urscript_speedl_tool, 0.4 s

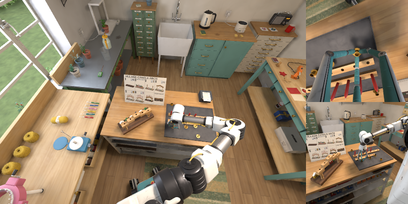R 194 1128 485, 0 100 0, -56 0 83, 14, tips 0 -14 199, 12 7 200, -12 7 199. Base. Camera 1175, 0 83 56, 100 0 0

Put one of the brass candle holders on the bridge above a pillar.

speedl(in_tool([0.046, 0.029, -0.177, -0.01, -0.01, -0.15]), a=5)
rq_move(255)
set_thumb([0.000, 0.000, 0.000])
set_index([0.000, 0.000, 0.000])
set_middle([0.000, 0.000, 0.000])
set_base([0.000, 0.000, 0.000])
